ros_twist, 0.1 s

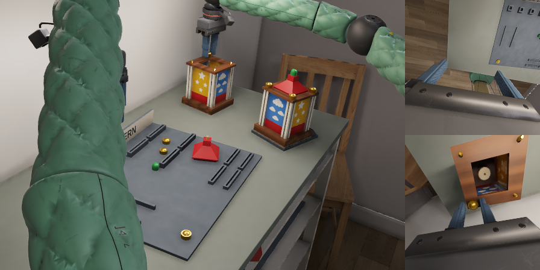R 984 -528 166, 0 0 -100, 10 100 0, 33. L 687 361 340, 0 0 -100, 0 -100 0, 110. Base. Camera 216 852 709, 42 -77 -48, -85 -52 8

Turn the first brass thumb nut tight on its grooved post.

right_twist: {linear: {x: 0.000, y: 0.000, z: 0.000}, angular: {x: 0.00, y: 0.01, z: -1.95}}
right_gripper: {position: 0.017}
left_twist: {linear: {x: 0.000, y: 0.000, z: 0.000}, angular: {x: 0.00, y: 0.00, z: 0.00}}
left_gripper: {position: 0.110}
cmd_vel: {linear: {x: 0.000, y: 0.000}, angular: {z: 0.00}}
